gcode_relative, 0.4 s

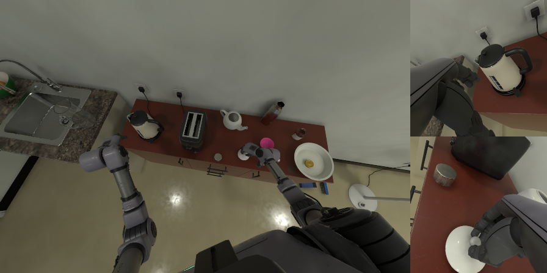R 337 -368 49, 0 0 -100, 87 50 0, 12, tips 14 33 125, 22 61 126, 5 60 125, -11 40 63, -27 38 57. L 547 297 321, 0 0 -100, -100 0 0, 96, tips 15 12 123, 26 -105 124, 5 -106 125, -16 -106 122, -40 -102 103. Base. Camera 212 -20 1003, 34 -13 -93, -35 -94 0

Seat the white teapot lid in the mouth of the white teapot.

T1 G91 G1 X15.4 Y-1.0 Z75.3 A0.0 B0.0 C-2.9 S0.0
T1 M100 (thumb) 0.8 1.6 -0.9
T1 M100 (index) -0.1 -2.6 -1.7
T1 M100 (middle) 0.0 -1.0 -1.0
T1 M100 (ring) 0.0 0.0 -2.7
T1 M100 (little) 0.0 1.0 -2.2
